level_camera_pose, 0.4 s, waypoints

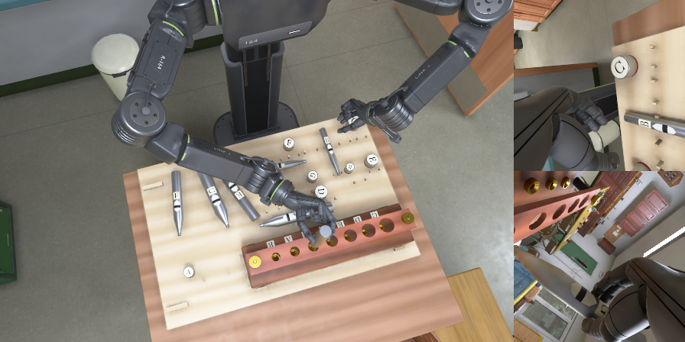R 137 866 146, 27 1 -96, 96 -2 27, 20, tips 12 22 104, 20 54 106, 5 55 105, -8 36 47, -18 35 43. L 237 1000 491, -66 74 -15, -21 -38 -90, 34, tips 12 -16 104, 20 -62 106, 5 -63 105, -8 -34 56, -18 -33 50. Base. Camera 1133, -1 94 33, 100 1 0
R534717287527501404596498527020t500500500i500500500m500500500r500500500l500500500 L559750373434574485479462410034t500500500i500500500m500500500r500500500l500500500 B500500500

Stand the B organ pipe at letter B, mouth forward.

R534717287527501404596499527005t502519494i499490497m499492497l501499501 L557757373453588496437463432034r500500499
